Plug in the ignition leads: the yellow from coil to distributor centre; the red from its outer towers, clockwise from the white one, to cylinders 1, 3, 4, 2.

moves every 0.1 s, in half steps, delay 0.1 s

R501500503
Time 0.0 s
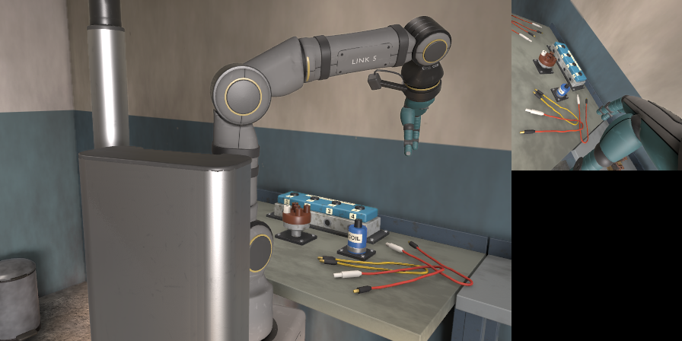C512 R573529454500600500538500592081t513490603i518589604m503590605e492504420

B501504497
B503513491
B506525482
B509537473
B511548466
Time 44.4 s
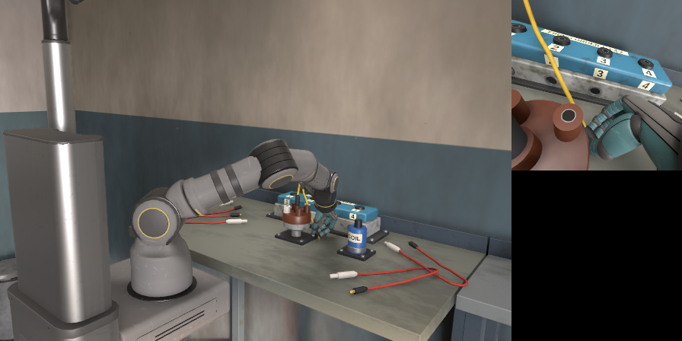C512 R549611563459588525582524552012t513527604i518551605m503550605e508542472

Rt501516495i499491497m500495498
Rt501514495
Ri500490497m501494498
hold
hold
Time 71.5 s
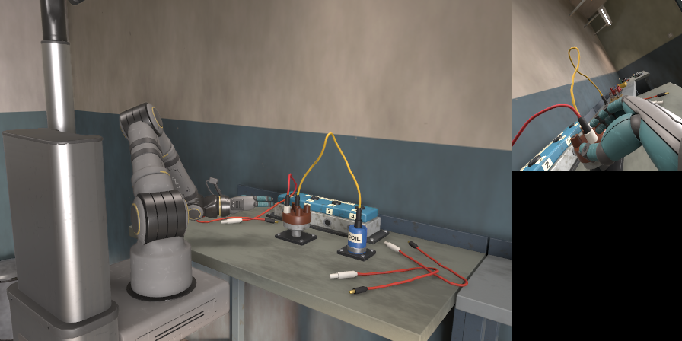C512 R506587563571518568570477433029t513519604i518560605m503560605e429524511

R474506521465466499500e492480474
R476506522465466499500e495480475
R476506522466464500500e500478475
R478506522466464500500
R480506523466464500500
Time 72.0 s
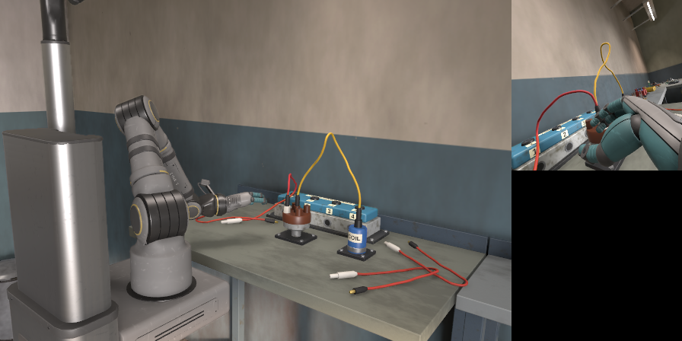C512 R500589568553535577584463460030t513518604i518560605m503560605e429520506

R482506524466466500500
R481504525466466500500
R481506525465464499500
R483506526465464497500
R484506524466464495500
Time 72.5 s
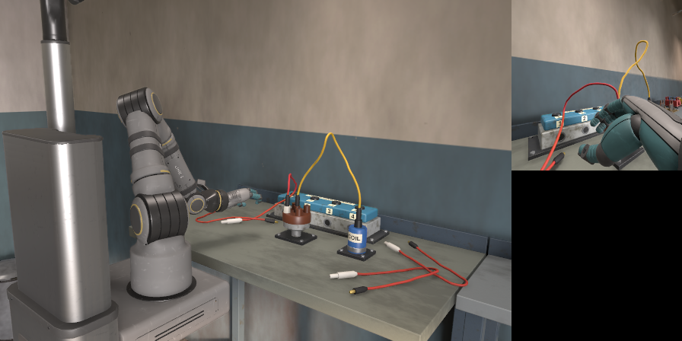C512 R495591574534554577589456492030t513518604i518561605m503560605e433515501

R484504524466466495500
R484504524466466495500
R481504525466466495500
R481504525466466493500
R482504524466466493500
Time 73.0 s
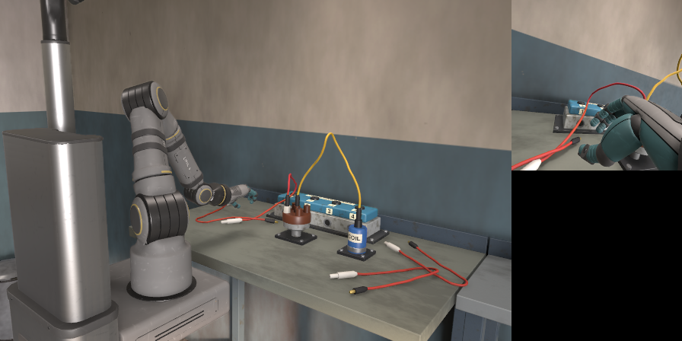C512 R491593579518571568585454525030t513518604i518561605m503560605e437511496

R482504524466466493500
R482504524466466493500
R482504524465466491500
R482504524465466491500
R482504522465466491500
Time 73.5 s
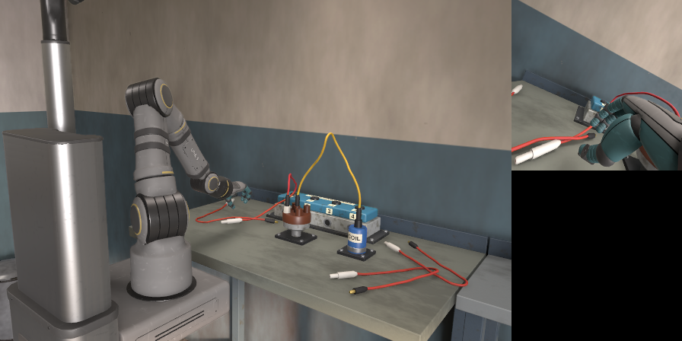C512 R486594583509586551572460556030t513518604i518561605m503560605e440510494

R481502521465468491500
R481502521465468491500
R479502520466466493500
R479502520466466495500
R477502520466466495500
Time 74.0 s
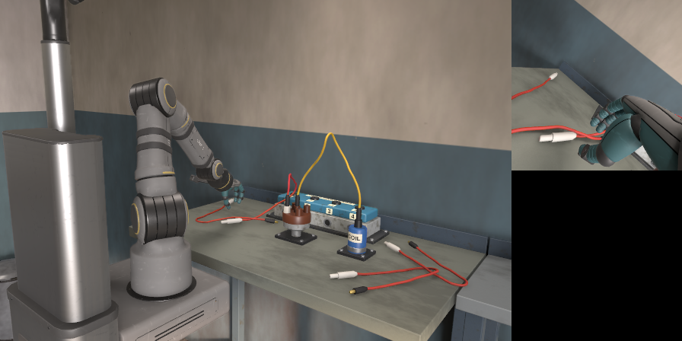C512 R481595587504595530554473580030t513518604i518561605m503560605e443510494

R477500520468464496500
R475500517469462498500
R476496515472462503500
R475496513475460507500
R473494512480458510500
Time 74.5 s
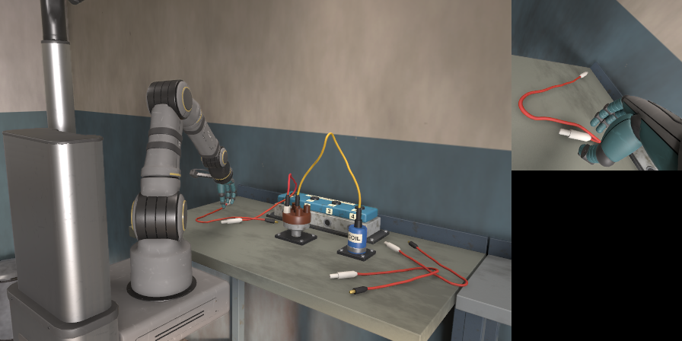C512 R475596590500600506527494596030t513518604i518561605m503560605e453510496

R472498510483456513500
R472502508489454515500
R473508504495456515500
R478518503499458515500
R483528501502466513500
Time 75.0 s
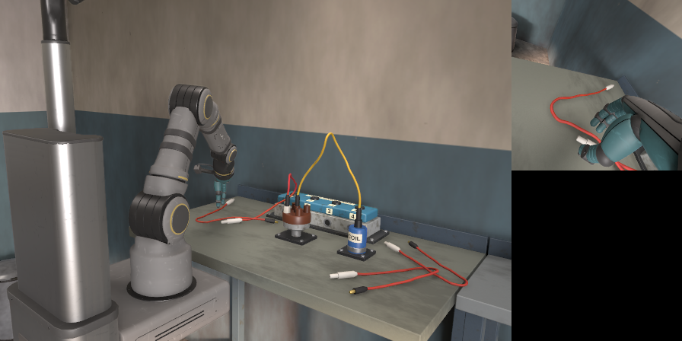C512 R470597591491600498499502600030t513518604i518561605m503560605e464513498

R487538500503474509500
R494538500
R496526499501492503500
hold
R501502498
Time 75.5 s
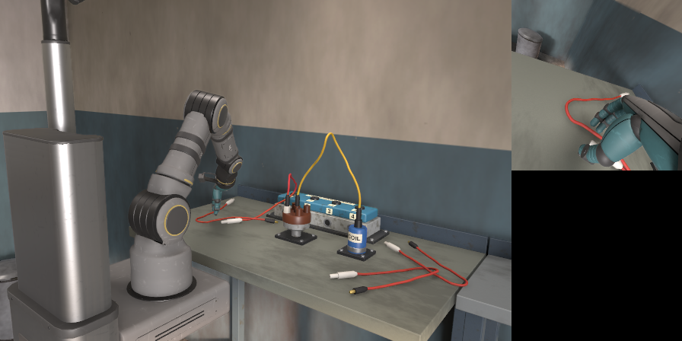C512 R468603591487599498487500599030t513518604i518561605m503560605e470516500

hold
hold
R502510501
R503522503499502502500
R503534505
R504540508
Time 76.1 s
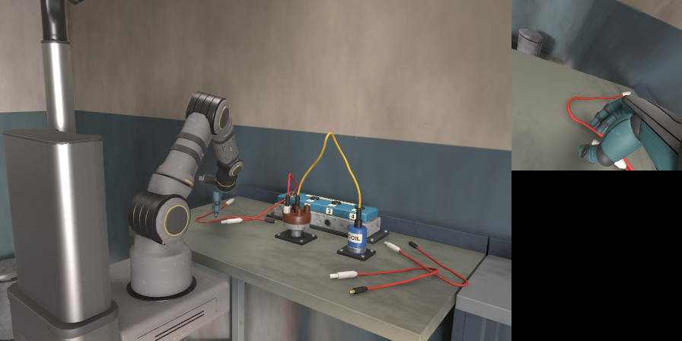C512 R468606592486599498488500599030t513518604i518561605m503560605e472518501

R503542505
R503538505
R505528504
R507516504
R512506508
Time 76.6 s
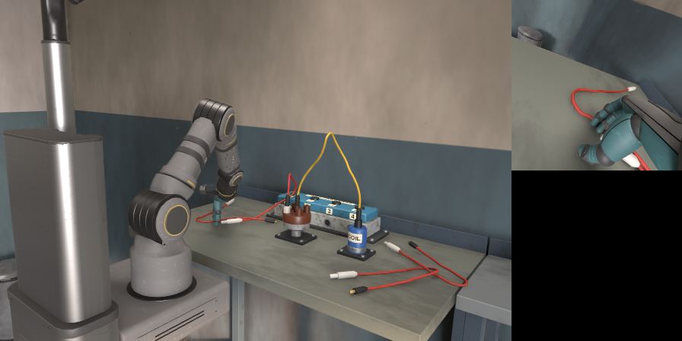C512 R468613593486599498488500599030t513518604i518561605m503560605e474522505

R516502509
R522502511
R526502511m500501501
R532502512
R534502511
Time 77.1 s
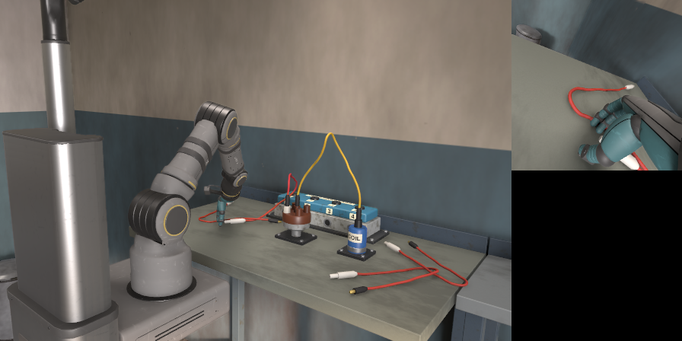C512 R472614595486599498488500599029t513518604i518561605m503559605e476524506

R539502510m500502501
R543500510m500503501
R544500508
R542498507m500503501
R534498505m500503501
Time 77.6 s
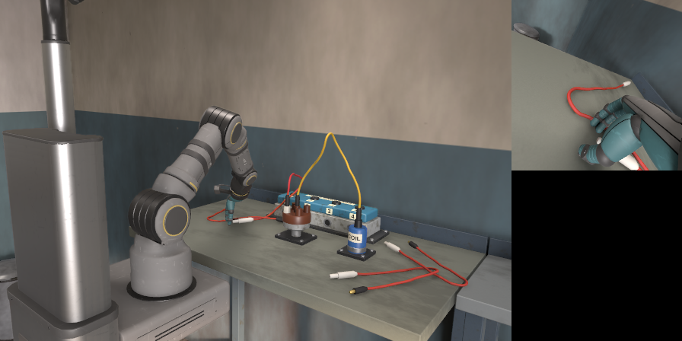C512 R481613597486599498488500599030t513518604i518561605m504561605e479526507

R528498503
hold
hold
hold
Rm500500501
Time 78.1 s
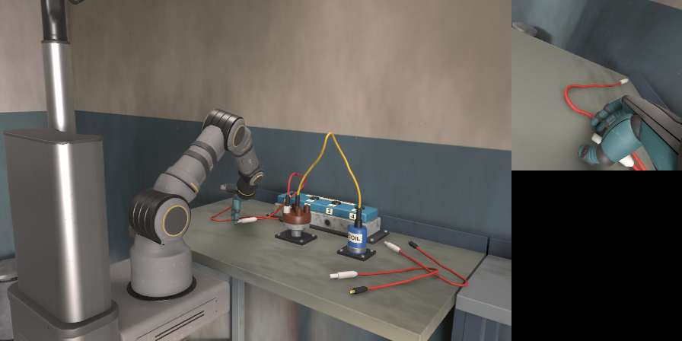C512 R484613598486599498488500599031t513518604i518561605m504562606e480528507

hold
Rm499499500
R503494499499500497500
R503484499494498494500
R496472505489496488500
R486466517488494486500m500499499
R471472531486494485500
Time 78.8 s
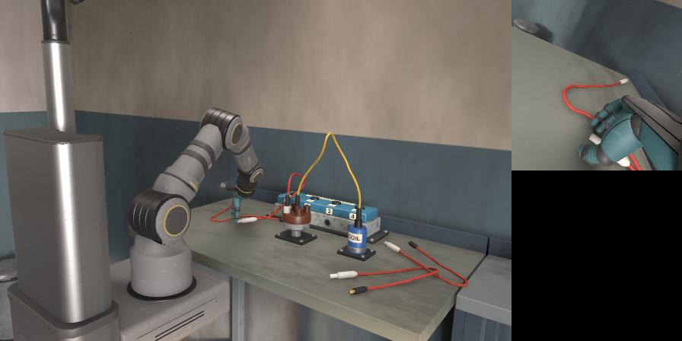C512 R484610598491599493486505599030t513518604i518561605m503561606e476526509

R461484542485494487500
R455502542487496487500
R457518536
R463526524497498497500
R470528509
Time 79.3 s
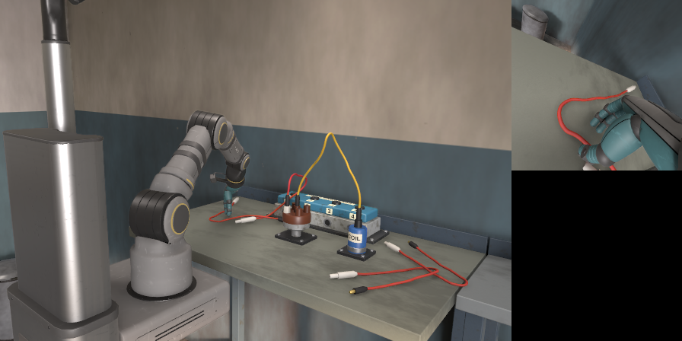C512 R476610605498599486484514598030t513518604i518561605m503560605e468530517

R472522497
R469512492
R463504492
R454500493
R442500496
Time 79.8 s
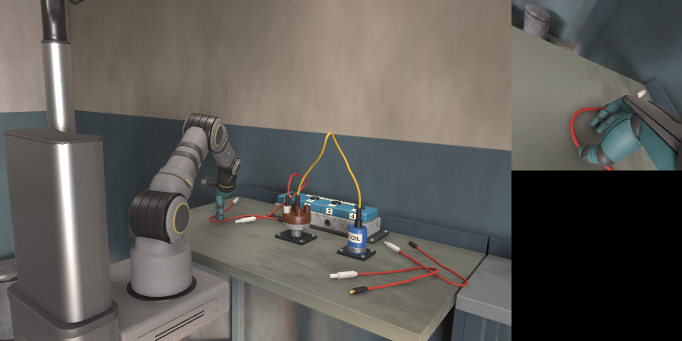C512 R469613605498599486484514598030t513518604i518560605m503560605e465529517

R432500497m501501501
R423500498i500500501
R414500499
R408500498
R404500496500500500500
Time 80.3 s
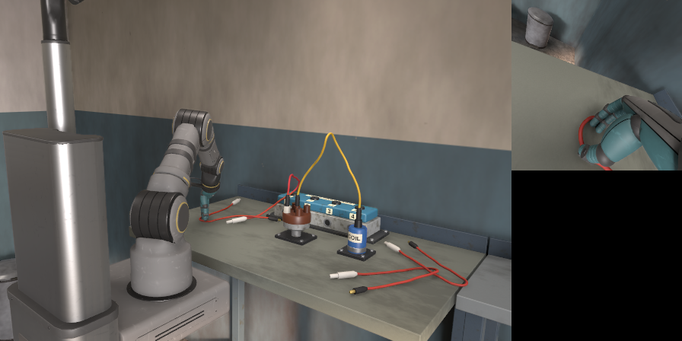C512 R452613605499599486484514598030t513518604i517560606m504560605e457527517

R404500492
R405500488i501501500
R408500487
R415500485m500501500
R425500486
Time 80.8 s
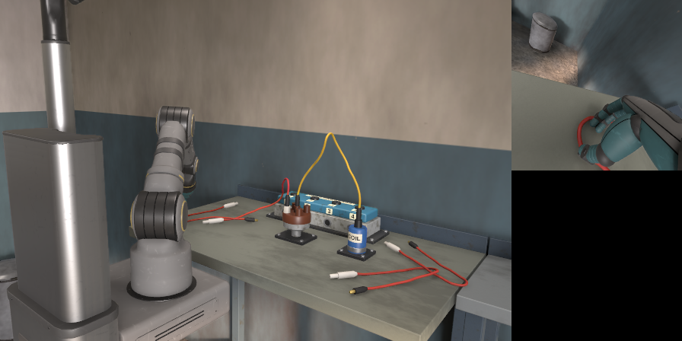C512 R434613603499599486484514598030t513518604i518560606m504560605e447525516

R439500488
R456500492
hold
Ri500501499
Rm499501500
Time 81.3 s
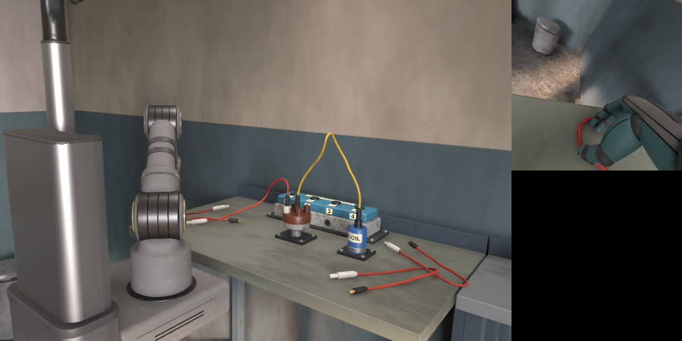C512 R423613601499599486484514598030t513518604i518560605m504561605e442525515

Ri500502500m499501501
Ri500501500
hold
Ri500499500
hold
R513500494502500501500
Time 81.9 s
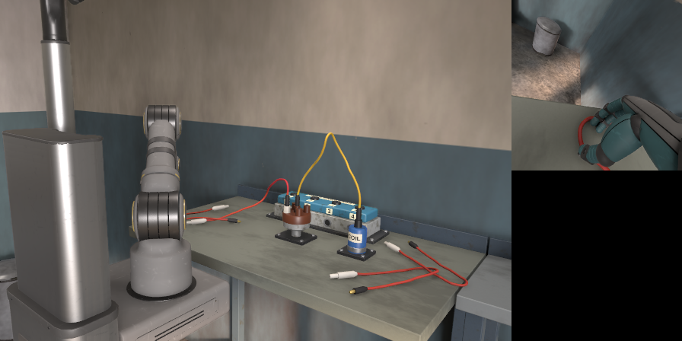C512 R423613601499599486484514598030t513518604i518561605m503560605e442525515

R525500487504502499500m500501500
R542502482509504499500
R552502483515506499500t500501500i500499500m500498500
R552504489518506497500t500504500i500496500m500495500
R546504494520506498500
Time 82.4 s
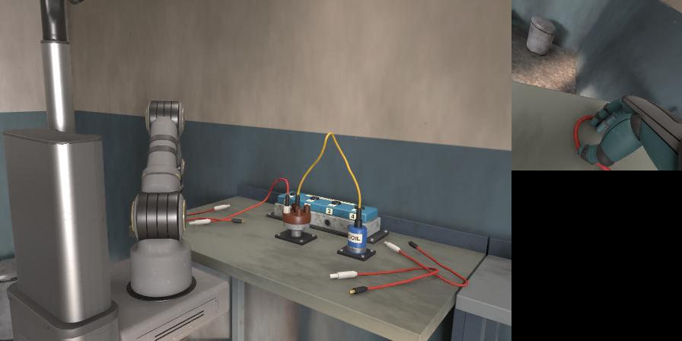C512 R431613599499600495487505599026t514520604i518559605m503558605e445521512

R535506497515506499500t499503500i500496500m500495499
R526506498t498503500i500497500m500497500
R517508499i500496500m500495500
Ri500496500
Rt497501501i500496500m500495500
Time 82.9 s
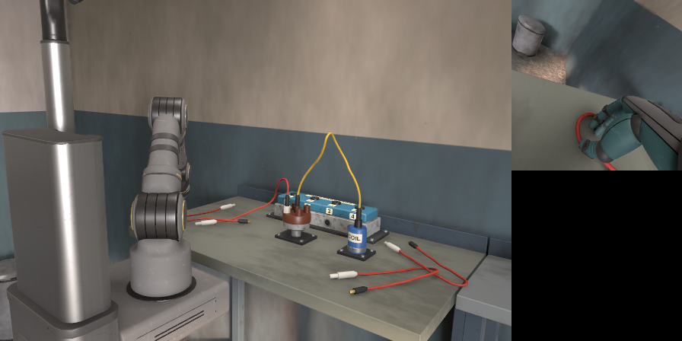C512 R435613599499600500489500599016t516524604i518554605m503552605e447520511

Rt497501501i500496500m500495500
Rt497502501i500496500m500495500
Rt497503500i500496500
Rt497501500i500496500
Rt497504499i500498499m500498499
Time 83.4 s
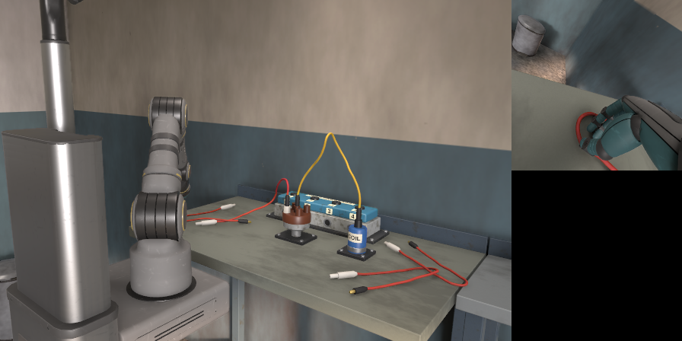C512 R435613599499600500489500599009t516526604i518548605m503546605e447519510

Rt497499500i500499500m501500500
Rt497502500i500499500m500499500
Rt498506498i499497499m500498499
Rt498510497i499494497m500497498
Rt497498500i500500501m500501500
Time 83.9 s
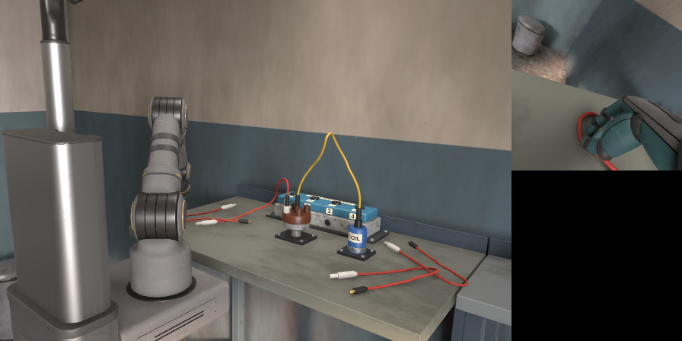C512 R435613599500600500489500599002t514530603i517544604m503544604e447520510

Rt499500501i500501501m500500501
Rt499502500i500499500m500499500
Rt500506499i500495498m500497499
Rt499497502i500502501m500502501
Rt499497501i500502501m500501501
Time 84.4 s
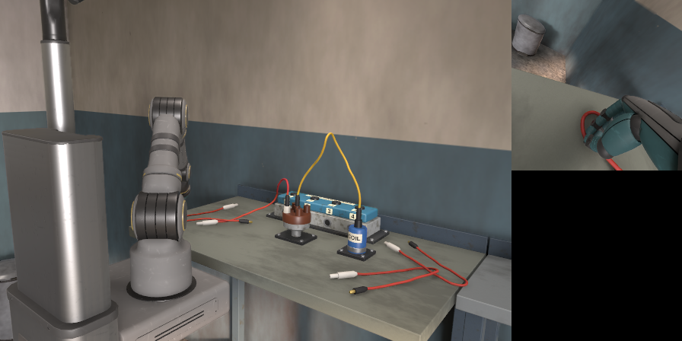C512 R435613599500600500489500599000t514533603i518543604m503543604e447520511

Rt499501500i500499500m500499500
Rt500506498i500494497m500496498
Rt499497501i500502500m500502500
Ri500502501m500501501
Rt499500500i500499500m500500501
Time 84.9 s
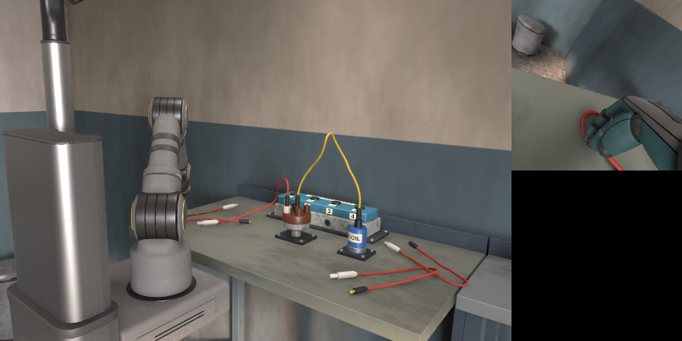C512 R435613599500600500489500599000t514533603i518545605m503544605e447520511

Rt500505499i500495498m500497499
Rt500506498i500494497
Rt500506498
Ri499496499m500499499
hold
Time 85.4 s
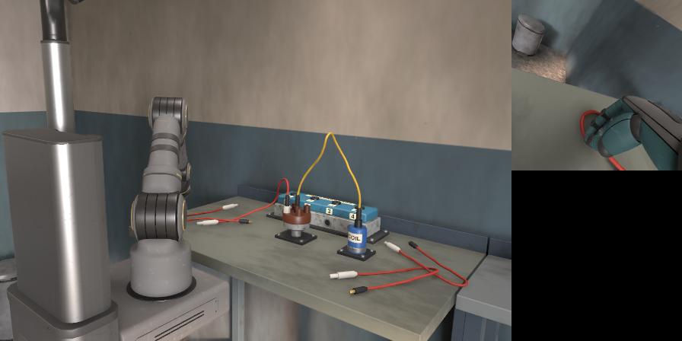C512 R435613599500600500489500599000t514534602i518541603m503542604e447520511

hold
hold
R502496501t501505499i500498499
R504486501t501500500i500503500m500504501
R508474501t500492502i501511502m500511502
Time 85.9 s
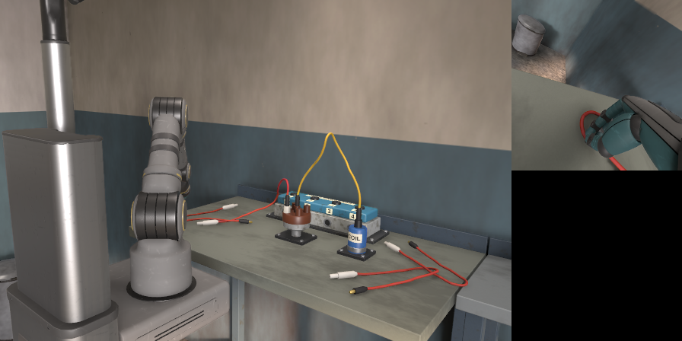C512 R435613599500600500489500599000t513534603i517542604m503542603e447519510

R516466501t500488502i501514501m500514502
R535468501m500512501
R554478501i500507500
R559488500500498500500
R551494500
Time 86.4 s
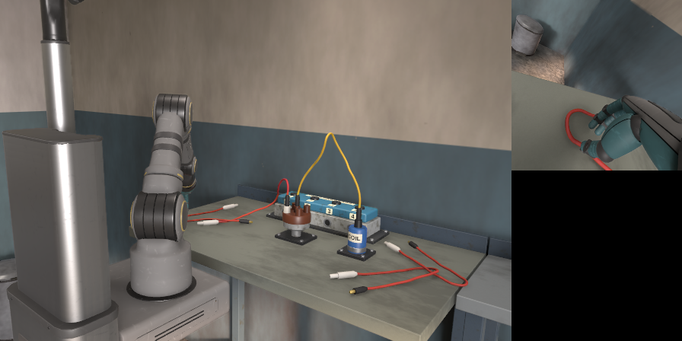C512 R443608599500600500489500599021t513523605i518556605m503557605e451518508

R532498500
hold
hold
hold
hold
R503508497
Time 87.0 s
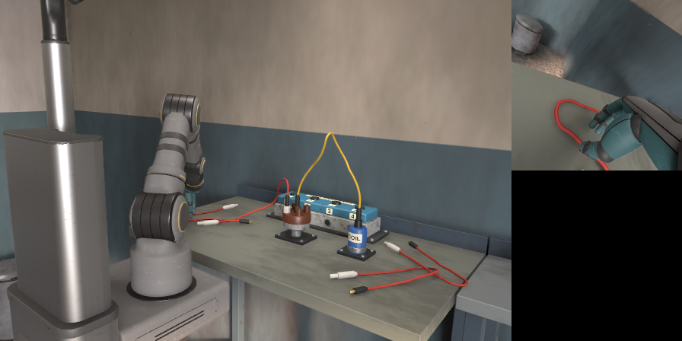C512 R446608599500600500488500599022t513522605i518556605m503557605e454518508

R504516495
R504524493
R502528494
R501526496
R503520499
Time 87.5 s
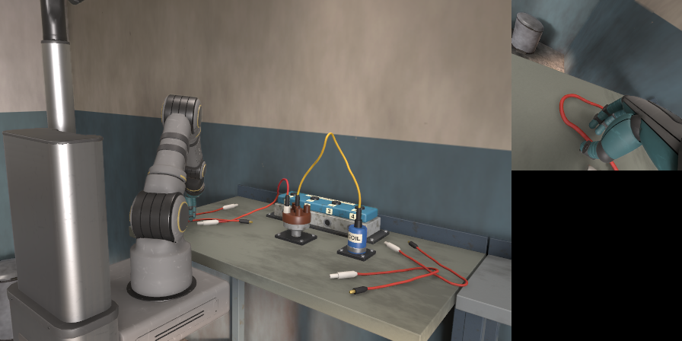C512 R446613598500600500488500599022t513522605i518556605m503557605e455519509

R503512499
hold
hold
Rt500504500i500498500m500497500
Rt500506500i500496500m500495500
Ri500496500
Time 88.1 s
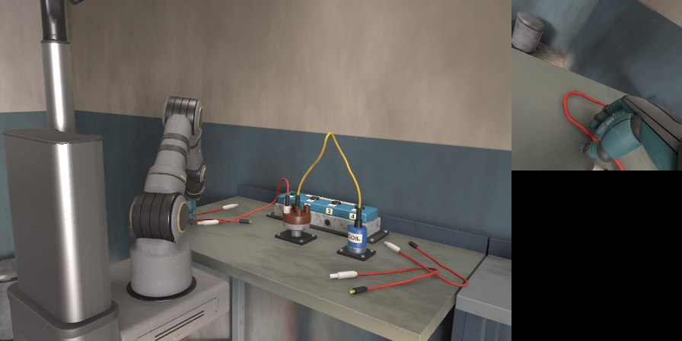C512 R446614598500600500488500599018t513524605i518555605m503555605e455520510

Rt500506500i500495500m500495500
Rt500506500i500495500m500495500
Ri500495500m500495500
Rt500504499i500498500m500499500
Rt500509497i500496499m500497499
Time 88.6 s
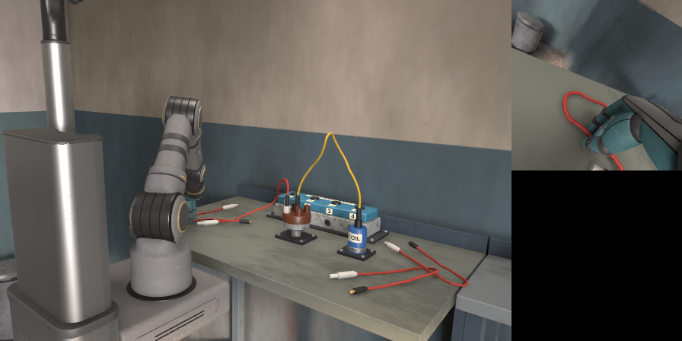C512 R446614598500600500488500599006t513530605i518548605m503548605e455520510

Rt500502499i500498500m500499500
hold
hold
R503488499
R503476499t500502500m501499500
R503454497
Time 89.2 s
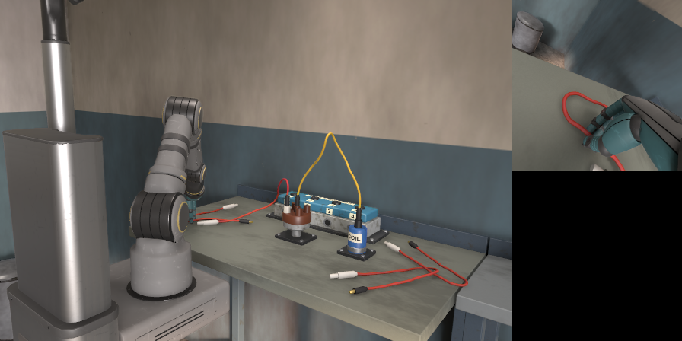C512 R446613598500600500488500599005t513530605i518547606m503547605e455519509

R502440494
R504432489t500503499
R504434482i500498499m499499499
R505448478t499503499
R507462477t499504499
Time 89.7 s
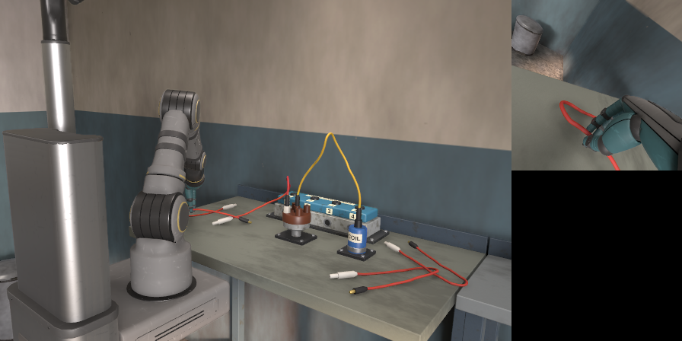C512 R447601596500600500488500599004t513531605i518547605m503547606e454514502

R505478485
R503490490
hold
Rm501498499
Ri500498500
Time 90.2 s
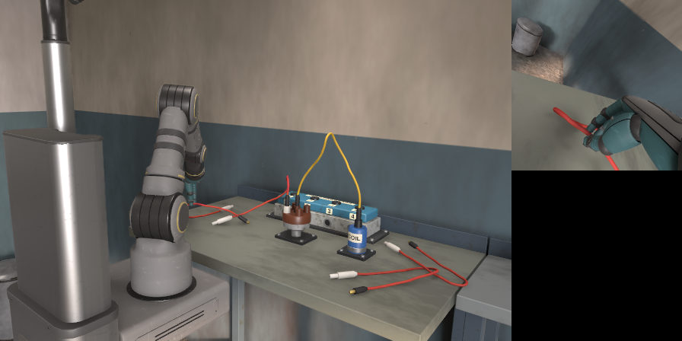C512 R447598594500600500488500599004t513531605i518547605m503548606e454512500

hold
Rm500497499
Rt500504498
hold
R503500490500498500500i499498499
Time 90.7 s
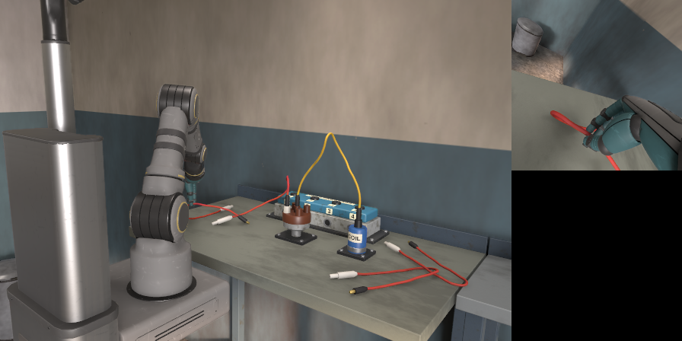C512 R447598594500600500488500599004t513531605i518547606m503547605e454512500

R504500474500496500500
R507500454500492500500
R509502434500490500500t500505499m500498499
R509514421500486500500t500506499
R511532415500484500500i500499500
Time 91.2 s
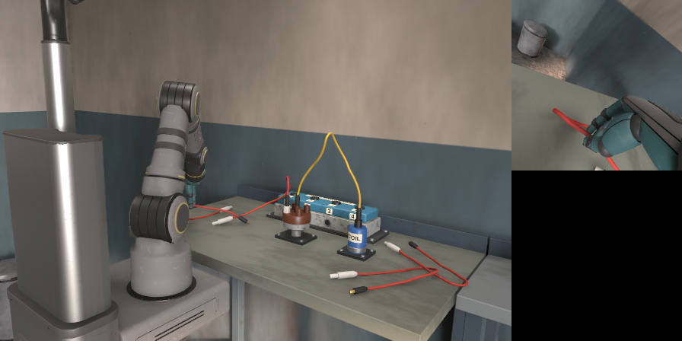C512 R448598584500600500483500598004t513531604i517547605m503547605e456509493

R509552427500484500500
R508568448500486500500i501499499
R505568470499488502500i501498499m501497498
R502558486499490502500
R502538494500492500500t499499498i500504499m501503498
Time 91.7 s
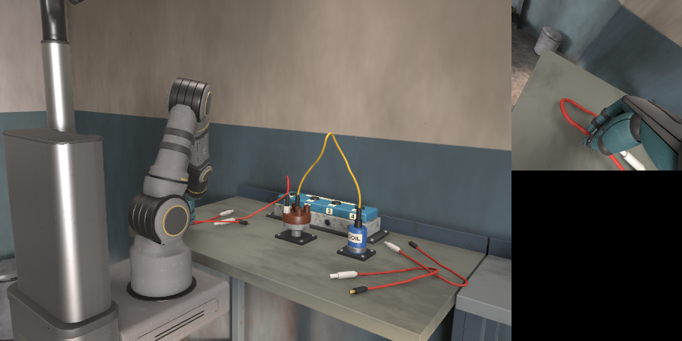C512 R450610574500600500474500596004t513532605i518548605m504548605e466511492

R501522498t499496499i500506499m500506499
Rt499495499i500507499m500507499
Rt500494500
Rt500496501i500502501m500502501
Ri500500501
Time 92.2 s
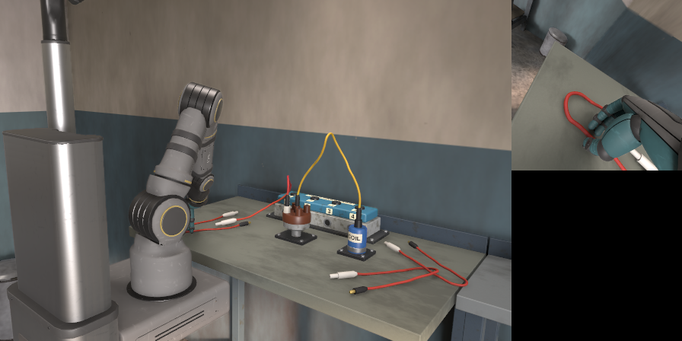C512 R450614574500600500471500596015t512527604i518555604m504554604e468512494

hold
hold
hold
hold
R503478499t500497500i500502500m499502500
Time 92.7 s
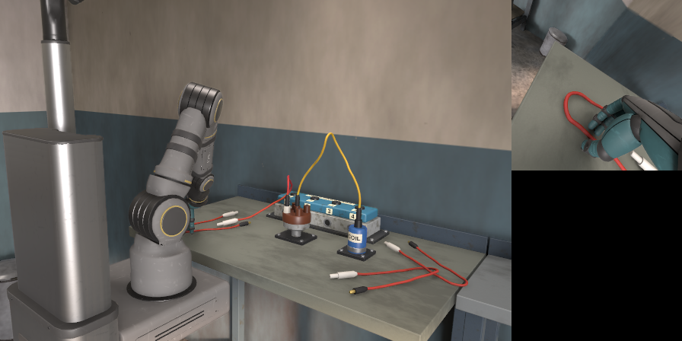C512 R450614574500600500471500596017t512525604i518554605m504554605e468512494

R506456502t500493500i500506500m499506500
R524438518498500499500e464482480
R546434538m500504500e473490493
R572442563501500498500
R590458578501500496500
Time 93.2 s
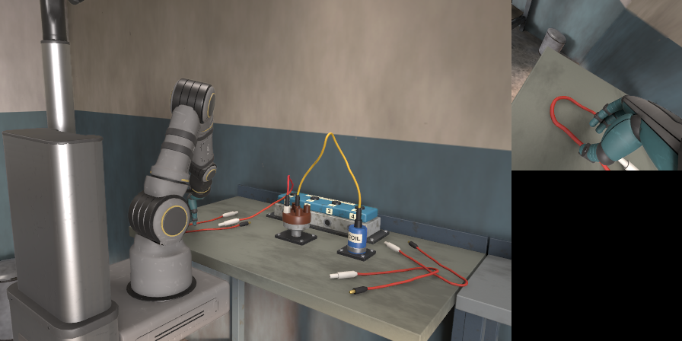C512 R454604578500600500471500596029t512519605i518560605m503560605e463510492

R597476582
R593488576502500494500
R576498563
R559502546
R537504529
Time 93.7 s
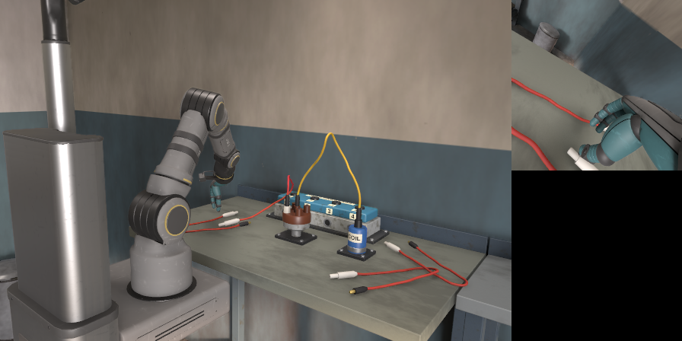C512 R472600593503600500471501596030t512518604i518560605m503560605e470517501

hold
hold
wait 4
R500498500
hold
hold
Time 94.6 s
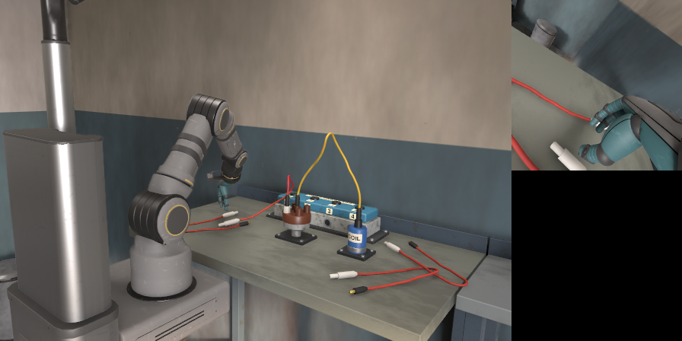C512 R475600596503600501471500596030t512518604i518560605m503560605e471518503

hold
R511500491500504500500
R524500485500506500500
R531502481500508500500
R531502481499508502500
R521502486
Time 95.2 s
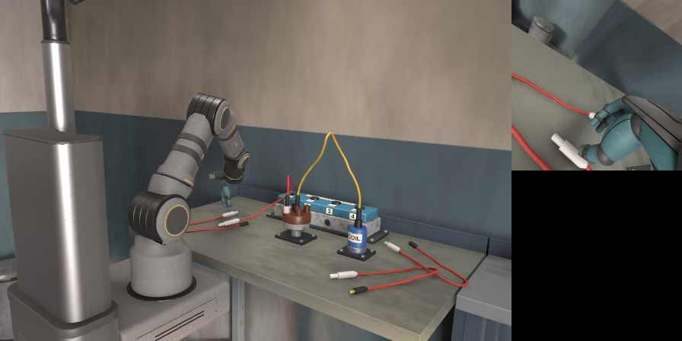C512 R479601594503600501475500597030t512518604i518560605m503560605e472518501

hold
R506500496
hold
hold
hold
R502506501
